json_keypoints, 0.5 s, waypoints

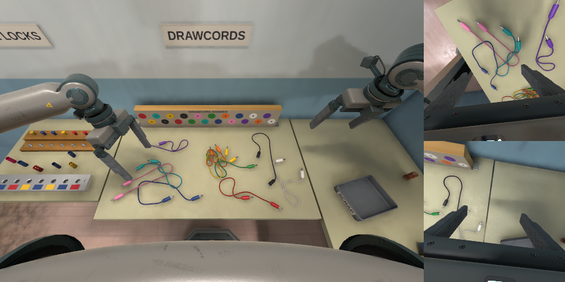R 503 -421 207, 21 0 -98, 0 -100 0, 128. L 397 251 149, -22 -25 -94, 97 -19 -18, 128. Base. Head 0 56. Camera 126 0 669, 56 0 -83, 0 -100 0
{"right": {"points": [478.4, -421.0, 324.1, 503.4, -347.0, 206.7, 503.5, -495.0, 206.7]}, "left": {"points": [423.9, 281.3, 262.1, 468.6, 237.2, 135.9, 325.6, 264.6, 162.5]}, "base": [0.0, 0.0, 0.000], "head": [-0.001, 0.978]}

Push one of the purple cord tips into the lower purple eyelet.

{"right": {"points": [478.4, -421.2, 323.7, 503.4, -347.1, 206.4, 503.4, -495.1, 206.3]}, "left": {"points": [472.5, 287.5, 273.0, 550.0, 276.8, 155.7, 417.7, 343.3, 155.7]}}
